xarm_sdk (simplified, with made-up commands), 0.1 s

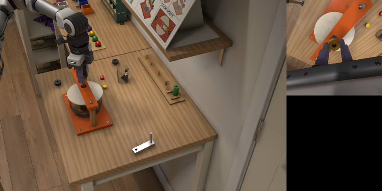R 566 4 175, 0 0 -100, 63 78 0, 27. Base. Camera 344 -1037 1028, 30 68 -67, 92 -40 2
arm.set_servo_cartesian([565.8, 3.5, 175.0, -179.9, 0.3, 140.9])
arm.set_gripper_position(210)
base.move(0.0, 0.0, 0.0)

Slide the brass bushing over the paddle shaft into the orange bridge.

arm.set_servo_cartesian([565.8, 3.5, 166.0, -179.9, 0.3, 140.9])
arm.set_gripper_position(0)
base.move(0.1, 0.1, 0.0)
